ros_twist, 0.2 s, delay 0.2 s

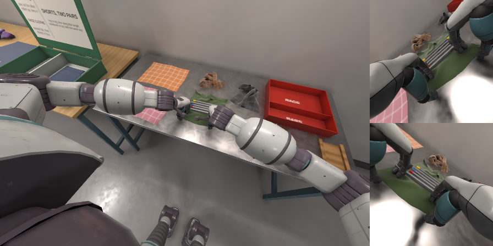R 600 62 21, 1 1 -100, 98 20 2, 40, tips 21 27 153, 30 87 155, 6 88 155. L 587 231 21, 1 -1 -100, -99 14 -1, 39, tips 21 -28 153, 30 -88 155, 6 -88 155. Base. Head 24 57. Camera 154 28 671, 49 22 -84, 41 -91 0

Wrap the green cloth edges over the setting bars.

right_twist: {linear: {x: 0.000, y: 0.000, z: 0.000}, angular: {x: 0.00, y: 0.00, z: 0.00}}
right_gripper: {position: 0.023}
right_thumb: {thumb_x: -0.011, thumb_y: -0.093, thumb_z: 0.025}
right_index: {index_x: 0.000, index_y: 0.054, index_z: 0.017}
right_middle: {middle_x: 0.000, middle_y: 0.027, middle_z: 0.010}
left_twist: {linear: {x: 0.000, y: 0.000, z: 0.000}, angular: {x: 0.00, y: 0.00, z: 0.00}}
left_gripper: {position: 0.022}
left_thumb: {thumb_x: -0.010, thumb_y: 0.094, thumb_z: 0.027}
left_index: {index_x: 0.000, index_y: -0.059, index_z: 0.016}
left_middle: {middle_x: 0.000, middle_y: -0.027, middle_z: 0.012}
cmd_vel: {linear: {x: 0.000, y: 0.000}, angular: {z: 0.00}}
head: {pan: 0.00, tilt: 0.00}
